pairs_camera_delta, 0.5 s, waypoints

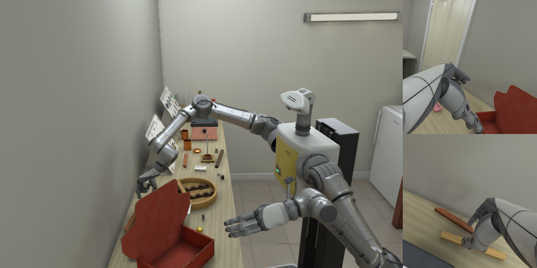R -258 302 1575, 1 99 11, -100 1 3, 19, tips 14 26 134, 17 76 135, 6 46 80, -11 43 71. L 116 270 1046, -77 35 53, 55 -4 83, 104, tips 9 10 133, 25 -112 135, 6 -113 135, -11 -113 131. Base. Camera 948, -2 -93 -37

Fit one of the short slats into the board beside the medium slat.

R: position x=-56 y=+45 z=-34 rotation rx=-15.7 ry=+6.1 rz=+4.3 grip=-1 thumb thumb_x=+0 thumb_y=+0 thumb_z=+0 index index_x=+0 index_y=+0 index_z=+0 middle middle_x=+0 middle_y=+1 middle_z=+0 ring ring_x=+0 ring_y=+0 ring_z=+0 | L: position x=+0 y=+0 z=+0 | base forward=+0 left=+0 turn_left=+0.0
